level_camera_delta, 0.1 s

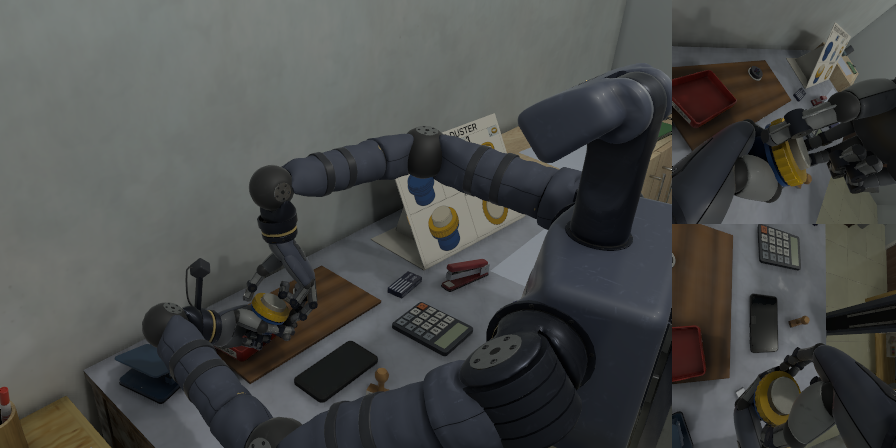R -103 709 936, -48 86 -19, 87 50 5, 75, tips 15 2 124, 24 92 126, 6 92 125, -10 40 66, -21 39 60. L -75 755 920, 96 26 -9, 2 -39 -92, 0, tips 16 -46 121, 24 -57 123, 5 -41 117, -10 -44 56, -22 -42 51. Camera 1678, 1 50 86, 100 -1 0

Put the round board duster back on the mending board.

R500499500514476505501t500500500i500500500r500500499l500500500 L500499498496507500500t497489496i498506498m500501499r500501500l500500500
